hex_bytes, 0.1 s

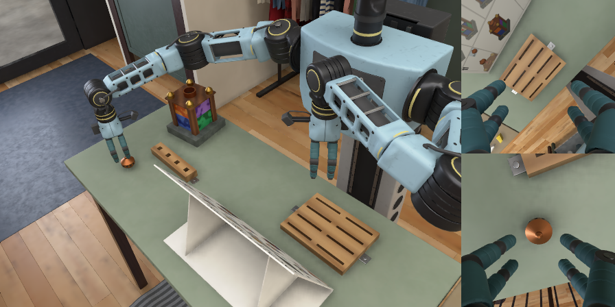R -440 825 952, 0 100 0, 40 0 -92, 53, tips 18 -34 131, 19 35 131, -19 35 131, -19 -35 131. L 151 644 664, 1 100 0, 18 0 98, 79, tips 19 48 131, 19 -48 131, -19 -48 131, -19 48 131. Base. Camera 895, -6 67 74, 100 10 0

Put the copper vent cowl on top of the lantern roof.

7FE80D85D80080080085B800800800800800800800800800800800800800800800800800800495800800800800800800800800800800800800800800800
